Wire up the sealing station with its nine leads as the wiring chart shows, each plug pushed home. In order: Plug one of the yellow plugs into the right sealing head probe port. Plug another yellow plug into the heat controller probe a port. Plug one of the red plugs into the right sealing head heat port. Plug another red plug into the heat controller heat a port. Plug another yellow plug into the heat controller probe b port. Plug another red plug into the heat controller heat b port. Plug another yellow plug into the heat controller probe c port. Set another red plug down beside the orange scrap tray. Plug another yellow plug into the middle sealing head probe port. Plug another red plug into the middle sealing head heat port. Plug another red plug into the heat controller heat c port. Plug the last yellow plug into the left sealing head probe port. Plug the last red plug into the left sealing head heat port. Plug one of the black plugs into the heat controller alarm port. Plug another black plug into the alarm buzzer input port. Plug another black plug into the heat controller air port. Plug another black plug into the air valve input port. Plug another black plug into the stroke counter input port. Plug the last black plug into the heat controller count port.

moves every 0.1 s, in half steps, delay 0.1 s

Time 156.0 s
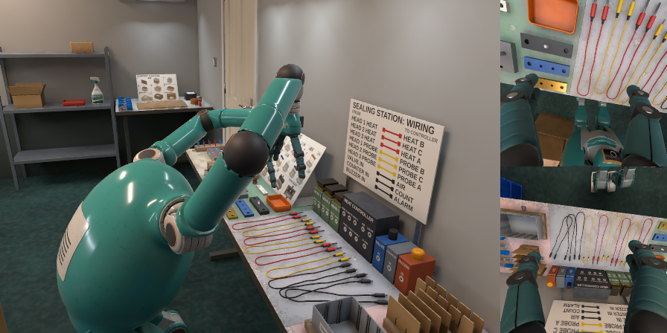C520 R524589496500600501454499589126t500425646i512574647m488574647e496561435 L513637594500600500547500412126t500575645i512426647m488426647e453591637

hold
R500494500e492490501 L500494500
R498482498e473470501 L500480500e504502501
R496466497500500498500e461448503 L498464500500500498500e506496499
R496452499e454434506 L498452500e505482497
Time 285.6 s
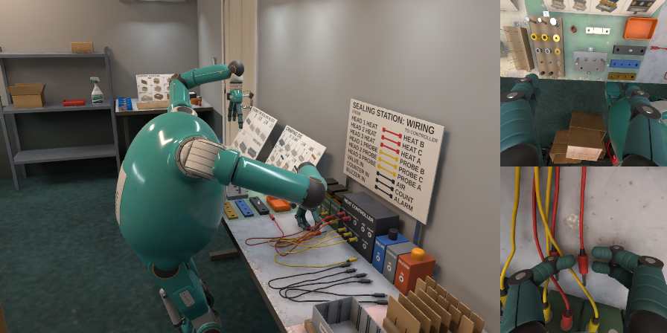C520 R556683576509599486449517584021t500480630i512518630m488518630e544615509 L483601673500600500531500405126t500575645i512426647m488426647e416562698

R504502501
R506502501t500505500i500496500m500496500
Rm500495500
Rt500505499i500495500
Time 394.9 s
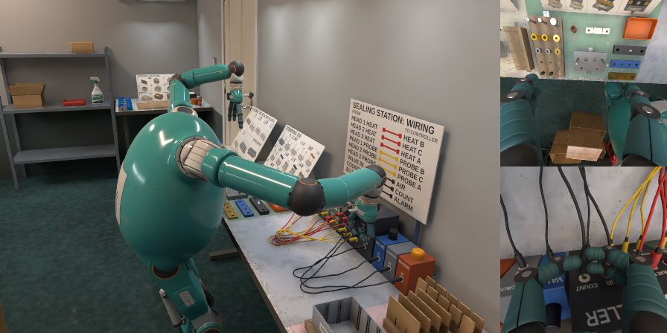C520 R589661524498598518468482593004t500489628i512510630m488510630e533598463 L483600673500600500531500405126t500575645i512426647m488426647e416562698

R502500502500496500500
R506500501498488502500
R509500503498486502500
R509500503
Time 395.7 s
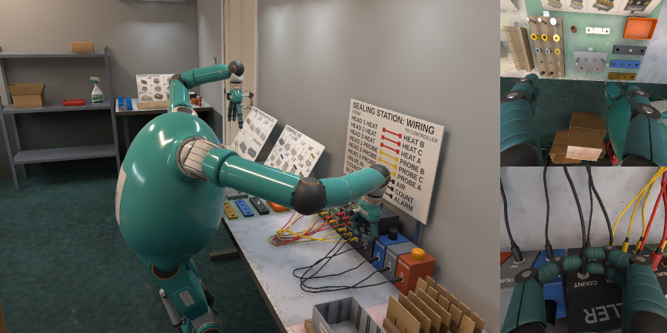C520 R591661524496598517461483590004t500489628i512510630m488510630e535599466 L483600673500600500531500405126t500575645i512426647m488426647e416562698

R517496505
R521496506
R524494508
R528494507
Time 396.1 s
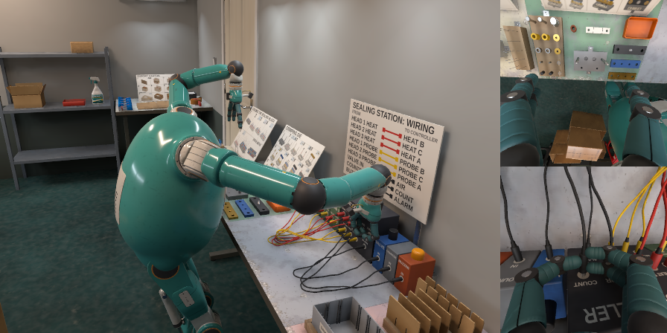C520 R591661524495598517461483590004t500489628i512510630m488510630e535599467 L483600672500600500531500405126t500575645i512426647m488426647e416562698

R530494509
R504504501500500500500
R504502501
hold
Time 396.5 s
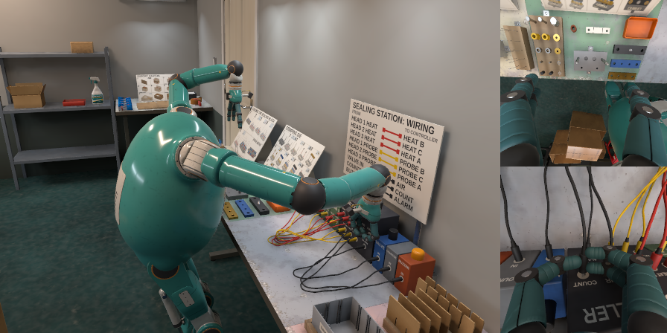C520 R591661524496598517461483590004t500489628i512510631m488510630e535599467 L483600673500600500531500405126t500575645i512426647m488426647e416562698

hold
hold
hold
R498496498502502498500
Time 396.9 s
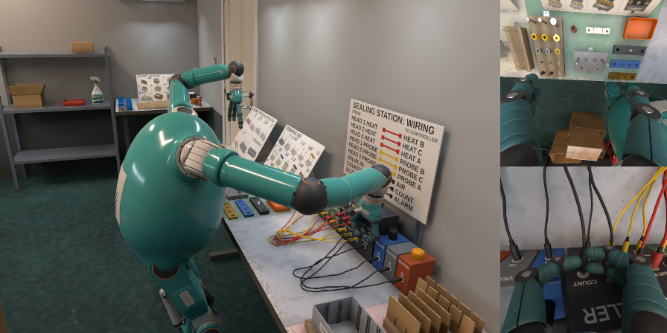C520 R592661525495598517461483590004t500489628i512510630m488510630e536600468 L483600673500600500531500405126t500575645i512426647m488426647e416562698

R491496497
R489498496
R489498496
hold
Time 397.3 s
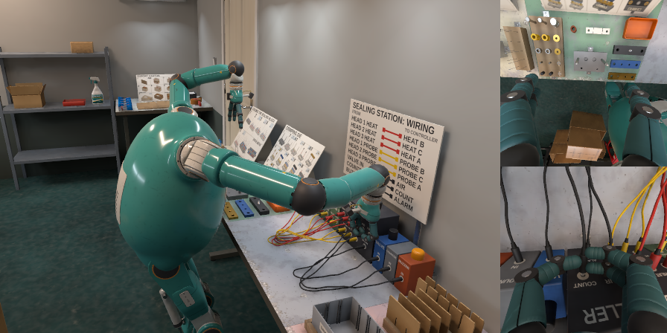C520 R590661524496598517461483590004t500489628i512510630m488510630e534599466 L483600673500600500531500405126t500575645i512426647m488426647e416562698

hold
hold
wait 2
R500500500500498500500
R502500502500496500500
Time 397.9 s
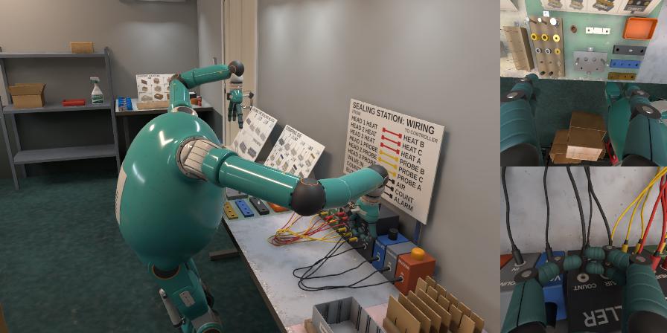C520 R590661524496598517461482590004t500489628i512510630m488510630e534599465 L483600673500600500531500405126t500575645i512426647m488426647e416562698

R505500503
R509500503
R511500502
R509500503
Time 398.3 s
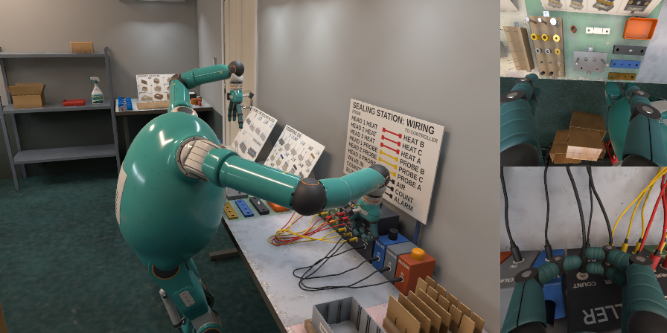C520 R591661524496598517460482590004t500489628i512510630m488510630e535599466 L483600673500600500531500405126t500575645i512426647m488426647e416562698

R509500503
R513496504t500516488m500486492
R515496503
R515496505
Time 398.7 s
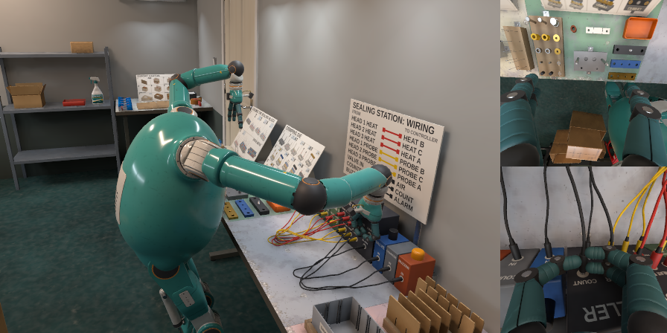C520 R592661525495598517460482590004t500489629i512510630m488510630e536600468 L483600672500600500531500405126t500575645i512426647m488426647e416562698

R517494505
R521494506
R521494506500500498500
hold
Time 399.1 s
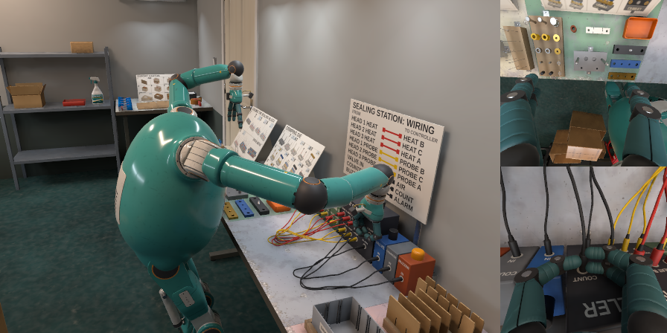C520 R593661525495598517460483590004t500489629i512510631m488509630e536600469 L483600672500600500531500405126t500575645i512426647m488426647e416562698

hold
R507496503
R500498500500500500500t500513492i500489494m500489494
R500500500t500505497i500496498m500496498
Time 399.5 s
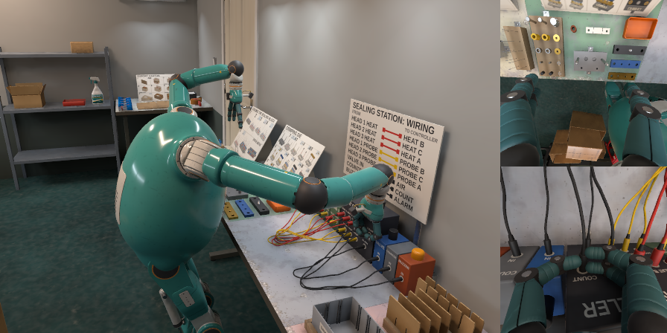C520 R593661525495599517459483590004t500489629i512510631m488509630e537600469 L483600672500600500531500405126t500575645i512426647m488426647e416562698

Rt500499500i500501500m500501500
Rt500498500i500502500m500502500
Rt500497500i500503500m500503500
Rt500496500i500504500m500504500
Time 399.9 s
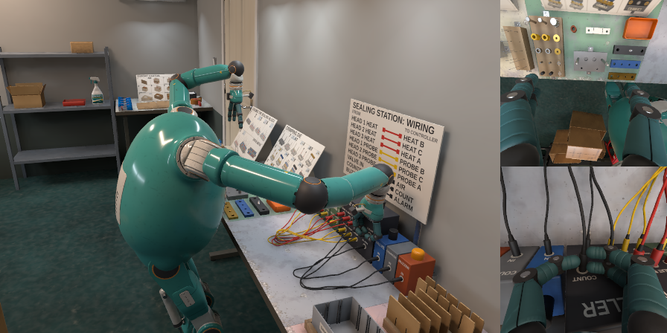C520 R593661525495599516459483590008t500486629i512512631m488511630e537600469 L483600673500600500531500405126t500575645i512426647m488426647e416562698

Rt500494500i500506499m500506500
Rt500496500
Ri500503500
Ri500501500
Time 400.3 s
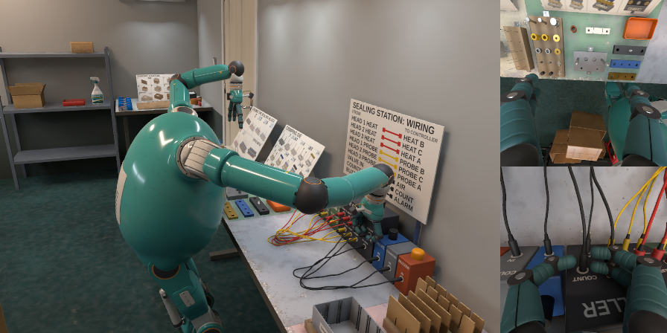C520 R593661525495599516459483590019t500481629i512518630m488517630e537600469 L483601673500600500531500405126t500575645i512426647m488426647e416562698

R500498500i500501500m500502500
R498490500m500501500
R494480499
R485466495
R472454491498500500500t500496500i500504500m500504500
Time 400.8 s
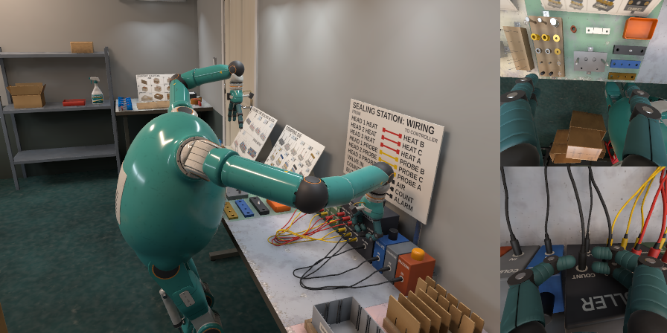C520 R593659525495599516459483590021t500481629i512518630m488518631e536599469 L483601673500600500531500405126t500575645i512426647m488426647e416562698

R453444486496502499500t500487501i500512500m500513500
R436442481493504497500t500484506i500520510m500520510
R426444475491504497500t500483512i500519514m500519514
R426444471492504499500t500486513e459450453
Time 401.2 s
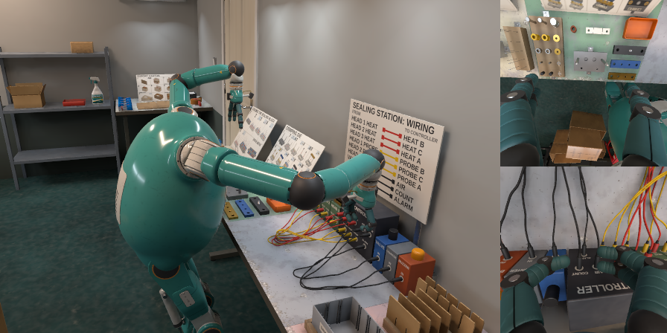C520 R584648522497599513461486591042t500470631i512529633m488530634e531593461 L483600673500600500531500405126t500575645i512426647m488426647e416562698

R427444468490506500500i500506505m500506505
R427444468492506499500i500502502m500502502
R427446468492504499500
R429448468492504499500
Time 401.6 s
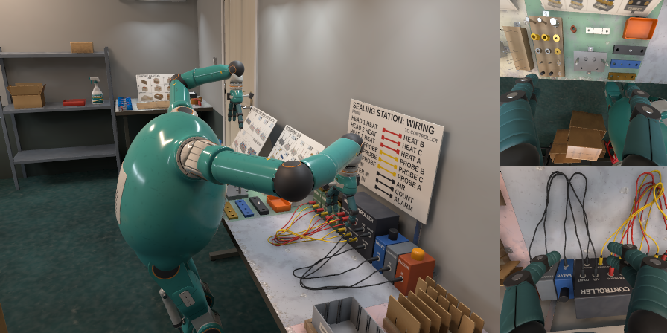C520 R568636515499600507464493593070t500456645i512543645m488543645e522582451 L483601673500600500531500405126t500575645i512426647m488426647e416562698

R438454471492504499500
R451464476494504499500
R467474486496502501500
R480484491
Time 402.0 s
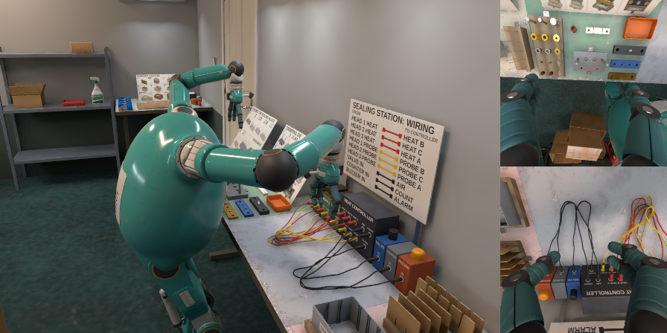C520 R555626509501600501467499594070t500456644i512543645m488543645e512573445 L483600673500600500531500405126t500575645i512426647m488426647e416562698

R491494496
hold
hold
hold
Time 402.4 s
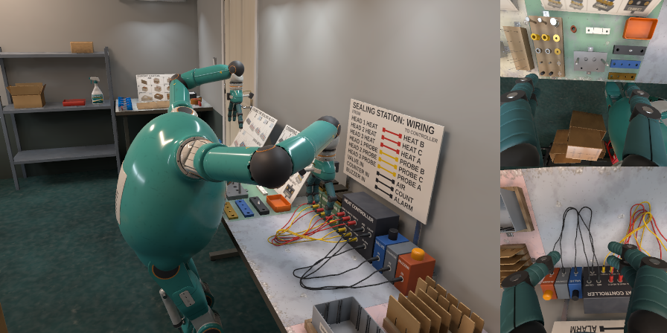C520 R552624507501600501467500594070t500456644i512543645m488543645e510571444 L483601673500600500531500405126t500575645i512426647m488426647e416562698

hold
hold
hold
hold
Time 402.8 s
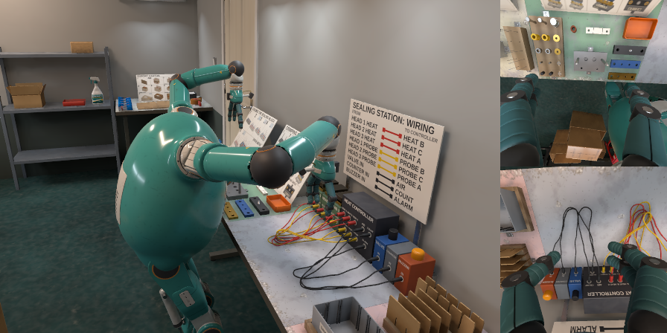C520 R552624507500600501467500594070t500456644i512543645m488543645e510572444 L483600673500600500531500405126t500575645i512426647m488426647e416562698

hold
hold
hold
hold
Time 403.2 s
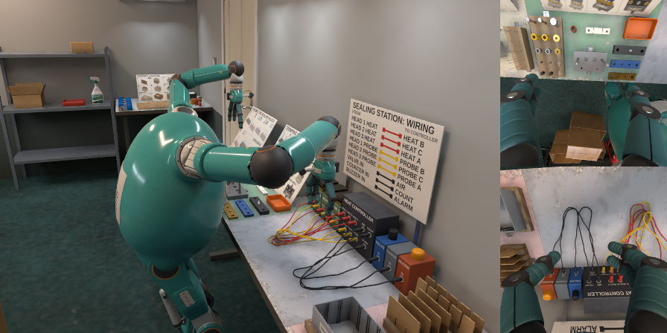C520 R552624507500600501467500594070t500456644i512543645m488543645e510572444 L483600673500600500531500405126t500575645i512426647m488426647e416562698

done
